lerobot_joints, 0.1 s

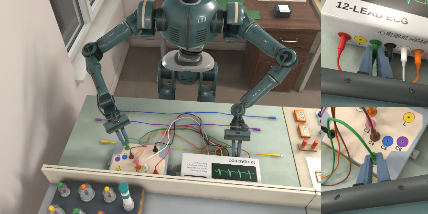R joints 58 54 -74 86 83 -42 -16, 579 -254 80, 47 41 -79, 66 -75 0, 10. L joints 82 46 -123 96 10 -44 -75, 583 257 45, 77 2 -64, 1 -100 -1, 10. Torso joints 489. Base. Camera 1301 48 1145, -66 -12 -74, -13 99 -4
{"right_j1.pos": 58.4, "right_j2.pos": 54.4, "right_j3.pos": -73.7, "right_j4.pos": 85.6, "right_j5.pos": 82.8, "right_j6.pos": -41.5, "right_j7.pos": -16.3, "right_grip.pos": 9, "left_j1.pos": 82.3, "left_j2.pos": 45.5, "left_j3.pos": -122.9, "left_j4.pos": 96.1, "left_j5.pos": 10.3, "left_j6.pos": -44.1, "left_j7.pos": -75.2, "left_grip.pos": 9, "t1.pos": 489.3, "forward.pos": 0.0, "left.pos": 0.0, "turn_left.pos": 0.0}

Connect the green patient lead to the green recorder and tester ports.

{"right_j1.pos": 58.2, "right_j2.pos": 53.8, "right_j3.pos": -73.8, "right_j4.pos": 84.5, "right_j5.pos": 83.4, "right_j6.pos": -41.8, "right_j7.pos": -17.1, "right_grip.pos": 0, "left_j1.pos": 82.1, "left_j2.pos": 45.4, "left_j3.pos": -122.8, "left_j4.pos": 95.7, "left_j5.pos": 9.9, "left_j6.pos": -44.0, "left_j7.pos": -75.0, "left_grip.pos": 0, "t1.pos": 489.5, "forward.pos": -0.2, "left.pos": -0.1, "turn_left.pos": 0.0}
